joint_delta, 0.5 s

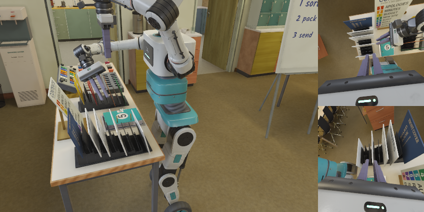R joints 80 20 -76 90 -66 73 -11, 393 90 1039, -32 60 -73, 89 -7 -45, 18. L joints 150 31 -111 94 -40 101 -118, 361 146 1267, 0 1 -100, 6 -100 -1, 14. Torso joints 399. Base. Camera 425 1107 1540, -26 -83 -49, -96 29 3

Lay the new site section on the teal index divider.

R569320464254445583336500 L500500500500501500500500 B500500500
